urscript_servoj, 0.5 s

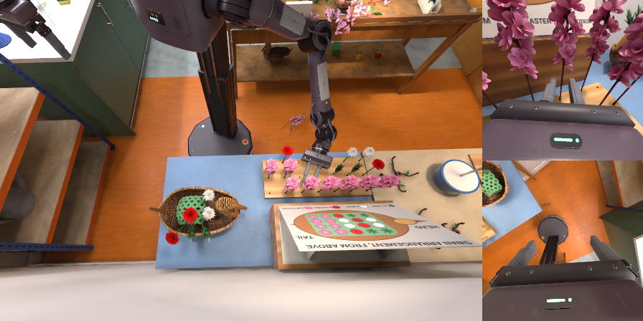R joints -18 146 48 112 -79 54 151, 400 -191 537, 0 -1 -100, 0 -100 1, 110. L joints -47 48 12 67 14 42 57, 315 629 94, 95 1 -31, 0 -100 -2, 24. Torso joints 921. Base. Camera 659 493 960, -34 -16 -92, -39 92 -2
servoj([-0.3063, 2.5528, 0.8392, 1.9536, -1.3746, 0.9351, 2.6365]) # right
rq_move(0) # right
servoj([-0.8229, 0.8357, 0.2140, 1.1648, 0.2374, 0.7253, 0.9877]) # left
rq_move(198) # left
set_torso([0.921])
set_base([0.000, 0.000, 0.0000])

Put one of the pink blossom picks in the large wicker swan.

servoj([-0.3034, 2.5498, 0.8400, 1.9576, -1.3759, 0.9354, 2.6376]) # right
servoj([-0.7015, 0.8529, 0.1488, 1.1080, 0.1925, 0.6991, 0.9669]) # left
set_base([0.000, 0.000, -0.0001])
